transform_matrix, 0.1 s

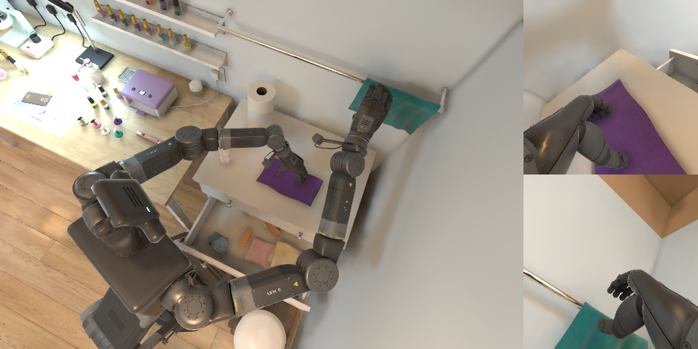R 780 -183 760, 89 29 -34, 32 11 94, 48, tips 15 15 124, 21 79 125, 4 78 125, -12 79 121, -28 81 109. L 597 -105 341, -9 -1 -100, -28 96 2, 80, tips 15 1 124, 21 -94 125, 4 -94 125, -13 -95 122, -27 -93 108. Base. Camera 148 -302 1397, 33 25 -91, 69 -73 5
right matrix: -0.310 0.325 0.894 0.780 0.951 0.105 0.292 -0.183 0.000 0.940 -0.341 0.760; gripper: 0.048; thumb: 0.015 0.015 0.124; index: 0.021 0.079 0.125; middle: 0.004 0.078 0.125; ring: -0.012 0.079 0.121; little: -0.028 0.081 0.109
left matrix: -0.956 -0.280 -0.090 0.597 -0.280 0.960 -0.009 -0.105 0.089 0.016 -0.996 0.341; gripper: 0.080; thumb: 0.015 0.001 0.124; index: 0.021 -0.094 0.125; middle: 0.004 -0.094 0.125; ring: -0.013 -0.095 0.122; little: -0.027 -0.093 0.108
base: 0.000 0.000 0.000

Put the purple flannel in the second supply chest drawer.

right matrix: -0.310 0.325 0.894 0.780 0.951 0.105 0.291 -0.183 0.000 0.940 -0.342 0.759; index: 0.021 0.078 0.125; middle: 0.004 0.079 0.125
left matrix: -0.956 -0.280 -0.090 0.597 -0.280 0.960 -0.009 -0.106 0.089 0.017 -0.996 0.339; little: -0.028 -0.095 0.107
